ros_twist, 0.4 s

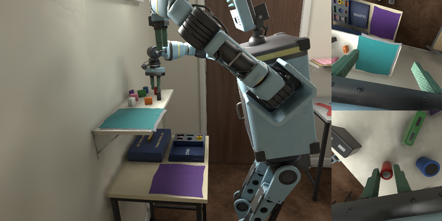R 556 -286 374, 3 8 -100, 94 -34 0, 29. L 417 116 656, 0 0 -100, 0 100 0, 110. Base. Camera 230 1091 751, 18 -92 -35, -98 -17 -8

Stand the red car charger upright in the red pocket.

right_twist: {linear: {x: 0.000, y: 0.000, z: 0.000}, angular: {x: 0.00, y: 0.00, z: 0.00}}
right_gripper: {position: 0.023}
left_twist: {linear: {x: 0.000, y: 0.000, z: 0.000}, angular: {x: 0.00, y: 0.00, z: 0.00}}
left_gripper: {position: 0.110}
cmd_vel: {linear: {x: 0.000, y: 0.000}, angular: {z: 0.000}}
